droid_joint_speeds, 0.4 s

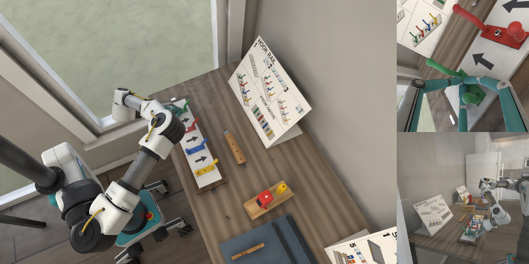R joints 103 -22 -112 91 -129 97 127, 514 213 41, 81 -13 -57, -57 8 -82, 4, tips 0 -8 199, 7 4 200, -8 4 199. Torso joints 278. Base. Camera 350 -448 1176, 15 40 -90, 85 -51 -9

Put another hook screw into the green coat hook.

[-0.20, 0.01, 0.05, 0.00, -0.29, 0.25, -0.07, 1.00, 0.000, 0.000, 0.000, 0.000, 0.000, 0.000, 0.000, 0.000, 0.000, -0.003, 0.000, 0.000, 0.000]
